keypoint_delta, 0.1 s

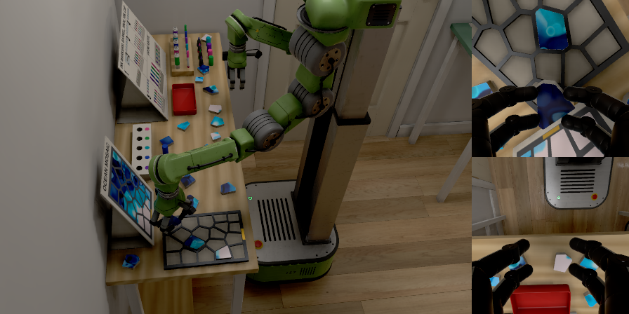R 49 1181 1421, 0 100 0, 11 0 -99, 48, tips 18 -32 147, 18 32 147, -18 32 147, -18 -31 147. L -142 1241 825, 0 100 1, -58 1 -81, 26, tips 19 21 130, 18 -21 130, -18 -20 131, -18 21 131. Base. Camera 1302, 3 75 66, 100 -4 0

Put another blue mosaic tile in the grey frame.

R500500500499500504500500495t500500500i500500500m500500500r500500500 L504497464508500511490501487t500495497i500508497m500508497r500490495 B500500500
